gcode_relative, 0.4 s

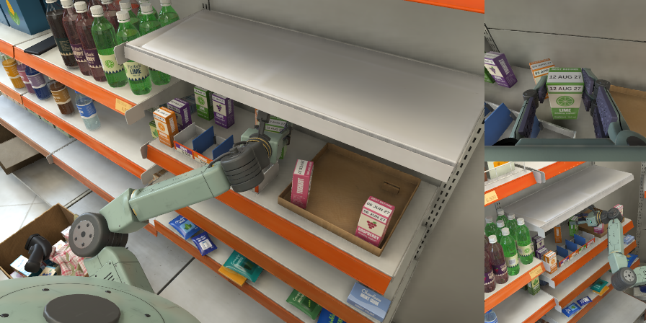R 789 -76 883, 95 -13 -27, -13 -99 0, 51. Base. Camera 70 -172 1417, 72 19 -67, 22 -97 -4

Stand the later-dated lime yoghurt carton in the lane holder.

G91 G1 X1.9 Y8.6 Z4.8 A-0.6 B-1.6 C-1.1 S49.2
